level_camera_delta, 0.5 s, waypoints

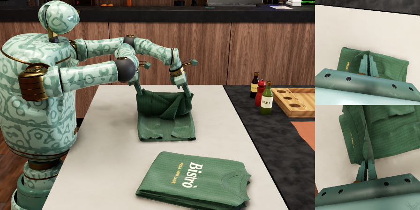R -82 576 1652, 29 93 20, 0 21 -98, 6. L 146 577 1635, 41 89 19, 0 21 -98, 4. Base. Camera 728, 0 36 93, 100 0 0

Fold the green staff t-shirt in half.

R494500517500498500499 L495500521500498500500 B504489492
